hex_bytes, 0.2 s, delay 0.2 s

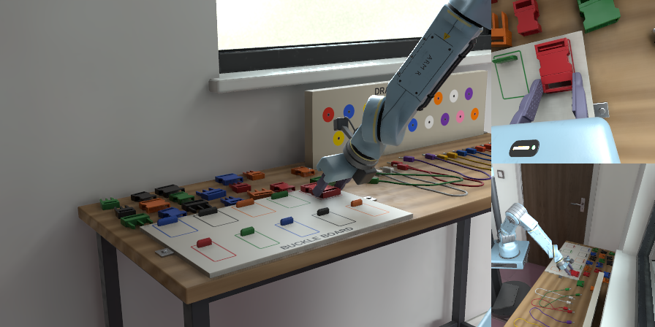R 176 334 1147, -35 77 53, 83 0 56, 46. Base. Camera 1160, -1 24 97, 100 3 0

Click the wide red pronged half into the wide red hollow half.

7BB8087C18008008007DD8057FE801
